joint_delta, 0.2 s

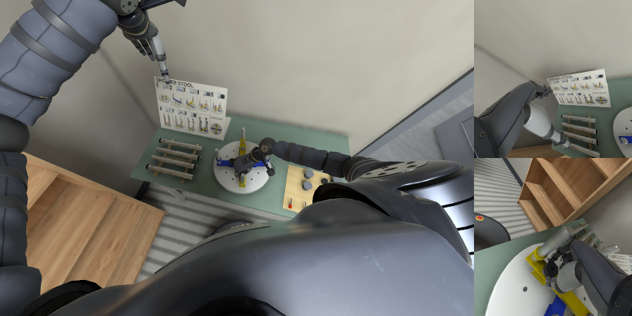R joints 17 42 -53 92 74 -49 -61, 383 -150 84, 0 0 -100, 9 100 0, 14, tips 10 26 125, 20 66 126, 6 45 69, -10 41 62, -22 40 56. L joints 87 17 -67 91 52 -97 63, 603 24 539, 0 0 -100, -100 0 0, 96, tips 15 12 123, 21 -106 124, 4 -106 125, -13 -107 122, -28 -104 102. Torso joints 845. Base. Head -20 62. Camera 111 -22 820, 44 -16 -88, -34 -94 0

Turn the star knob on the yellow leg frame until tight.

R499500500501499500502486t508510497i496491496m500500499r500500500l500500500 B500500500 E501500
